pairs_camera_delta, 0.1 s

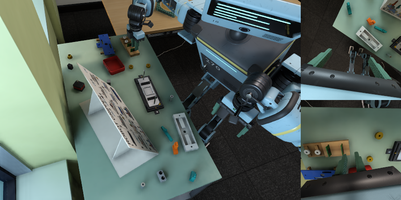R -89 -308 1188, -9 59 80, 56 70 -45, 23. L 286 83 769, -9 58 81, -65 -65 39, 110. Base. Camera 874, 9 -58 -81

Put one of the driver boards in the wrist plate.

R: position x=-10 y=-18 z=+20 rotation rx=-0.7 ry=+4.3 rz=+6.1 | L: position x=+0 y=+0 z=+0 rotation rx=+0.0 ry=+0.1 rz=+0.0 | base forward=+0 left=+0 turn_left=+0.0
